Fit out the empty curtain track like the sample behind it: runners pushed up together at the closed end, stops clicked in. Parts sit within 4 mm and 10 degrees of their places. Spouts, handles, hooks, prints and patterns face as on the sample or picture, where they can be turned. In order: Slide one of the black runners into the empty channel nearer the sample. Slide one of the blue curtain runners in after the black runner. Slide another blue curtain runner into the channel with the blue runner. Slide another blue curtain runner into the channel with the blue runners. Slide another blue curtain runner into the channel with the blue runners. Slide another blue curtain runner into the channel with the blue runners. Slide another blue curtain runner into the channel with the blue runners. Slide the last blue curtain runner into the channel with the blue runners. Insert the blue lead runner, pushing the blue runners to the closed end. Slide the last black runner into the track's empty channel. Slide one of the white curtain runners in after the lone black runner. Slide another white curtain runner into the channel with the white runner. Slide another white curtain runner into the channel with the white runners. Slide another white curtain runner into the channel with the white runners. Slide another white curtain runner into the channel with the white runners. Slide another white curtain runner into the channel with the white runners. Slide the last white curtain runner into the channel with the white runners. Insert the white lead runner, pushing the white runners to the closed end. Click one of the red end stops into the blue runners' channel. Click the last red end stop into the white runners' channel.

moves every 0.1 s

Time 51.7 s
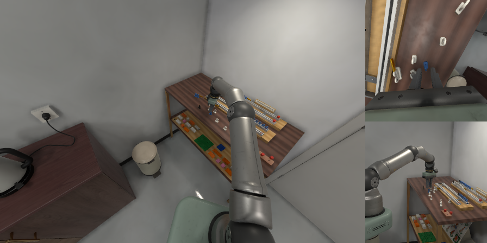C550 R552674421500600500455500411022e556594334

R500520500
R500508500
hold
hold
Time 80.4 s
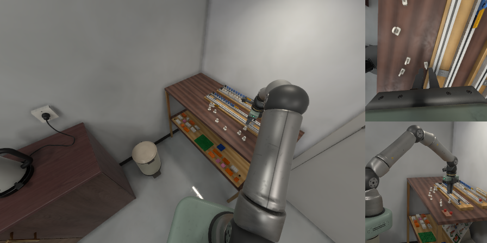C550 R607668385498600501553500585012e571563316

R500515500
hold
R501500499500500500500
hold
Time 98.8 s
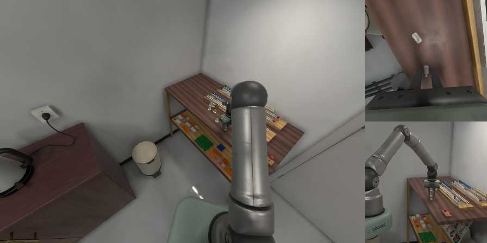C550 R573680384500600500593500538022e547563320

R501500500500500500478
hold
R500500500
hold
hold
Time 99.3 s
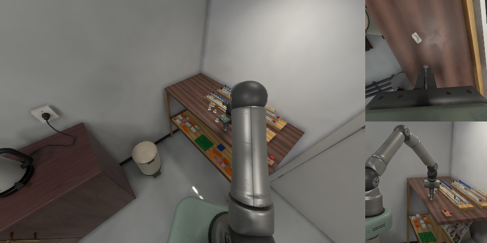C550 R573679384500600500593500538004e547563320

hold
R505491499500499500500
R512483496500497500500
R528483490500496500500e518488490
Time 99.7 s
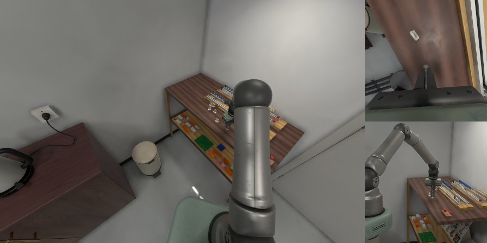C550 R577675383500600500591500541004e548560319

R542486486500495500500e527490489
R550487483500494500500
R550487483500493500500
R551487483500493500500
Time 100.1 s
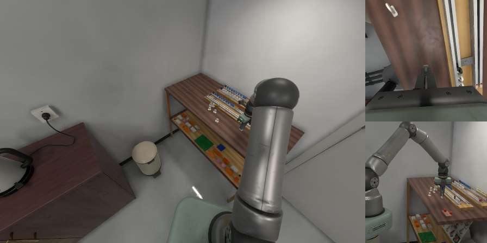C550 R599669376500600500587500549004e561556314

R551488483500493500500
R550488482500494500500
R550488483500494499500
R550488483500493499500
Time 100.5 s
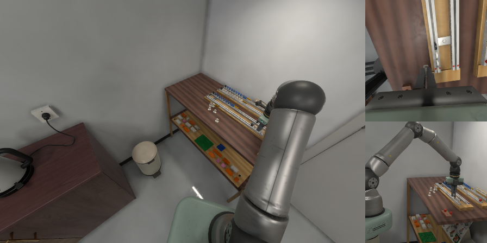C550 R621663369500600500582500558004e572556309

R547492484499493500500
R534506488500496500500
R519521494500498500500
R507526498
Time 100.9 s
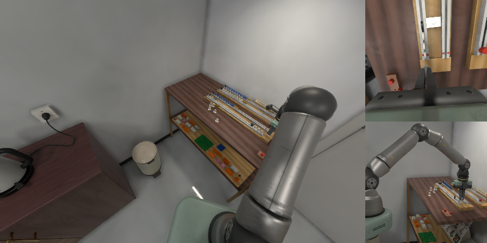C550 R634668364500600500578500562004e581560308

R502523499
R499513500
R499504500
hold
hold
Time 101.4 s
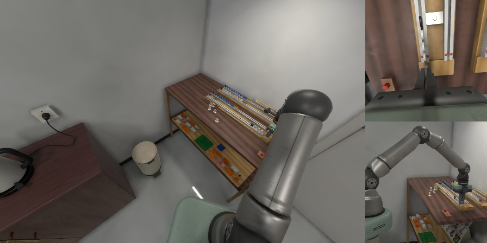C550 R634673364500600500578500562004e583563310

R499502503
R496504505
R493503509
R491501512
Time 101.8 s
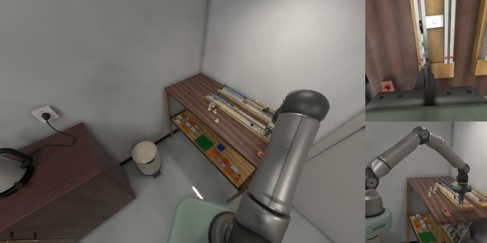C550 R632673366500600500578500562004e582564311

R489501514
R488500515
R491500511
R497500504500500500518
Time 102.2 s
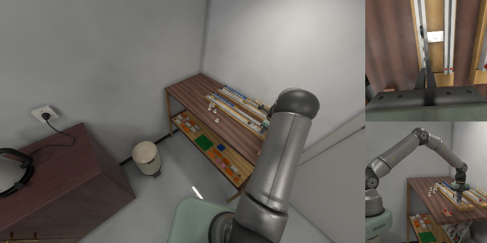C550 R628673372500600500578500562004e580565314

hold
hold
hold
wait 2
R500489501500499500500
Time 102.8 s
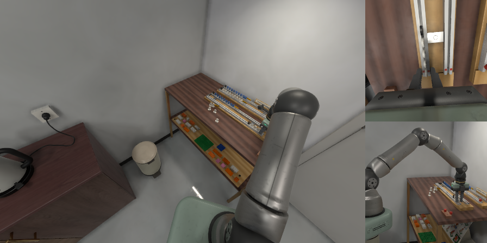C550 R628673372500600500578500562022e579565314

R497478502500498500500
R485475507500497500500
R470480513500495500500
R459490519500494500500
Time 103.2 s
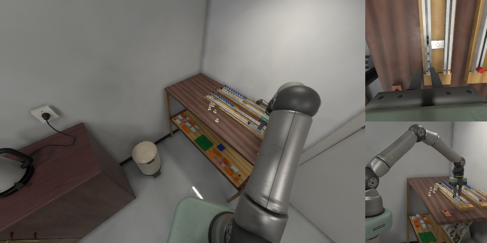C550 R621664375500600500575500566022e574560312

R454500522500495500500
R452506523500495500500e480501508
R451507523500495500500
R452506522500496500500
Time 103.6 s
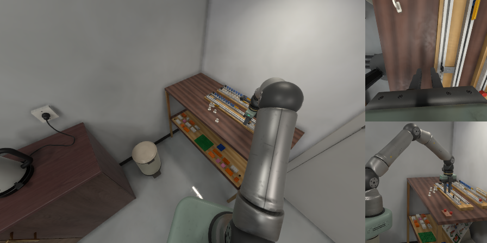C550 R600665385500600500569500572022e565560316

R451506523500496500500
R452506523500495500500
R452506523500495501500
R452506523500495501500
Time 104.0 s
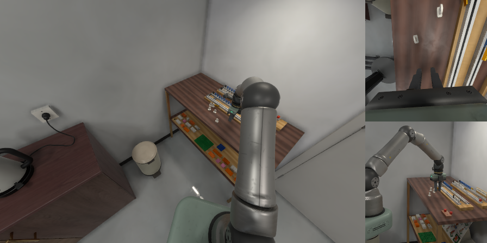C550 R578668395500600500564500577022e555564320

R454506522500495500500
R464508516500496500500
R477509510501497500500
R490506505
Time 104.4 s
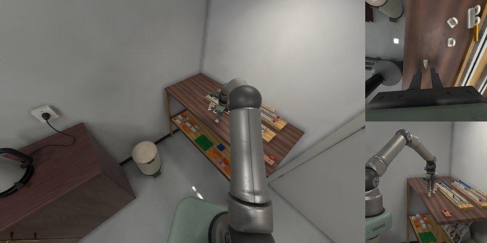C550 R563671402500600500559500580022e547569324

hold
hold
hold
hold
R501513500500499500500
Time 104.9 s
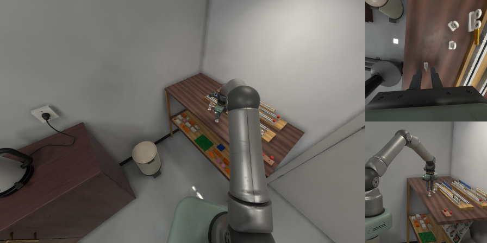C550 R562672402500600500559500581022e547569324

R501525499500498500500
R500520500
R500507500500499500500
R500502500
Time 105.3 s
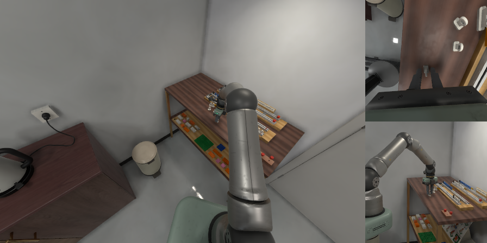C550 R562679402500600500557500582022e547573326

hold
hold
R500499500500500500478
hold
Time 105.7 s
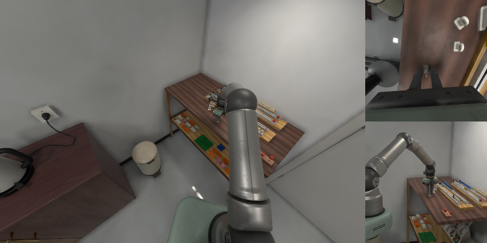C550 R562679402500600500557500582007e547573326

hold
hold
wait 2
R504492498500501500500
R509485495500502500500
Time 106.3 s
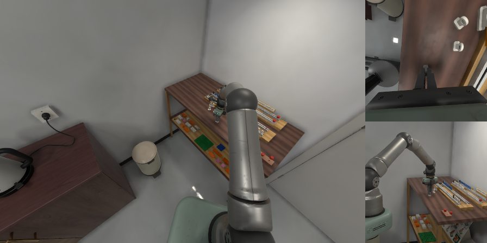C550 R562678402500600500558500582004e547572326

R523485487500503500500
R537488480500504500500
R545490477500505500500
R545490476499505500500
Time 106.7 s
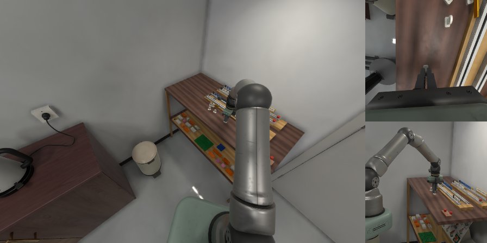C550 R577672394500600500562500578004e554565321

R544491476499505500500e524487487
R544491476500505500500
R545490476500505500500
R544490476500505500500
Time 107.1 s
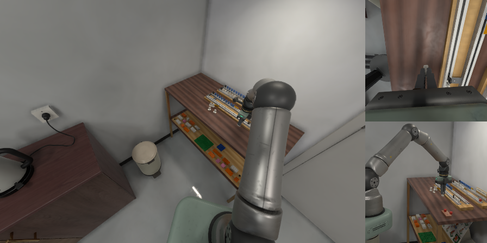C550 R597668384500600500568500573004e564560316

R544491476500505500500
R545491476500505500500
R545490476500505500500
R544491476500505500500
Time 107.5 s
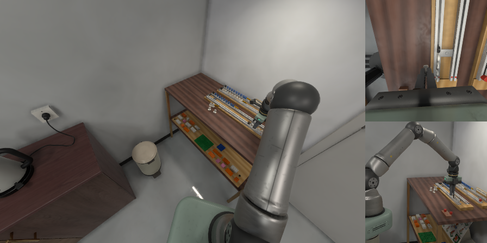C550 R617664373500600500574500568004e573557310

R543494477499505500500
R540498479499505500500
R527510486
R513522493500501499500
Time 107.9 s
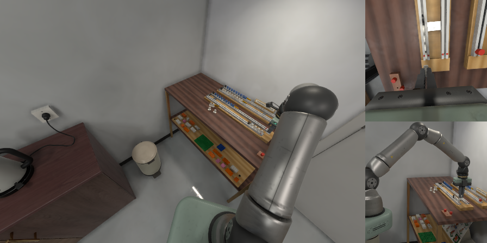C550 R633664365499600500578501563004e581559308

R504525498
R501521499
R500512500
hold
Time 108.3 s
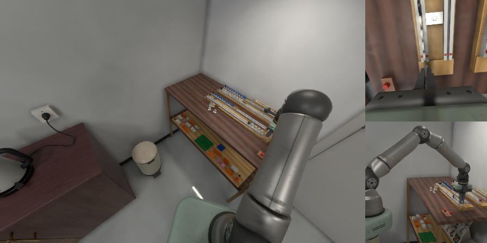C550 R634673364500600499578500563004e583563310

hold
hold
R498502502
R496503505
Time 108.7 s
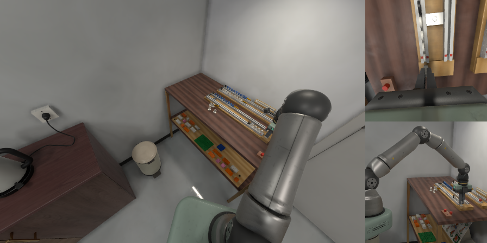C550 R634673365500600500578500563004e583563311

R493503509
R491501512
R489500514
R488500515
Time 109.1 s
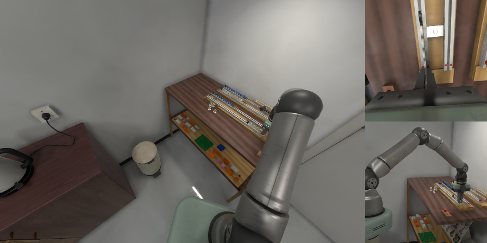C550 R629674370500600499578500563004e580565313

R492500510
R497500504501500501518
hold
R500500501500500500500
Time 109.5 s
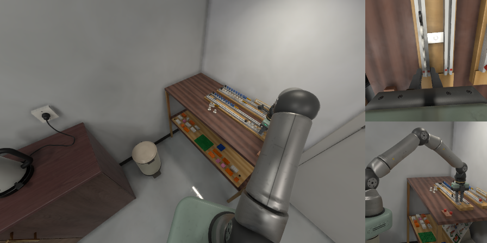C550 R628674372499600500578500563022e580565314

hold
hold
hold
R500489500
